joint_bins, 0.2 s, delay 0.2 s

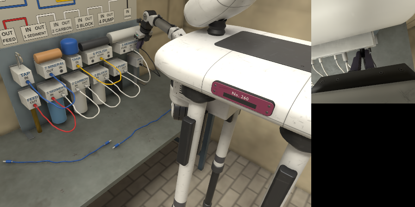R joints 59 108 -92 47 109 -76 -10, 880 -379 337, 42 -1 -91, -2 -100 1, 12. Torso joints 615. Base. Camera -154 637 855, 54 -63 -55, -74 -67 3

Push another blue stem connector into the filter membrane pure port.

128 128 128 128 128 128 128 66 128 128 128 128
